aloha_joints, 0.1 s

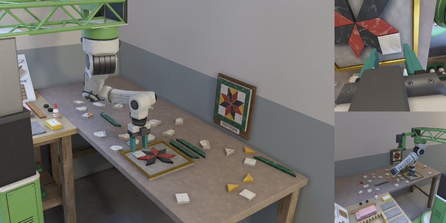R joints -71 54 125 143 -43 -101 18, 478 -70 57, 0 -1 -100, -99 11 0, 54. Torso joints 500. Base. Camera -487 -1238 897, 64 66 -40, 73 -68 5
[-1.241, 0.936, 2.175, 2.493, -0.748, -1.763, 0.310, 0.57, 0.500, 0.000, 0.000, 0.000]

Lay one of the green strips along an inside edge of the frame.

[-1.342, 1.005, 2.143, 2.519, -0.809, -1.737, 0.400, 0.43, 0.498, 0.000, 0.000, 0.000]
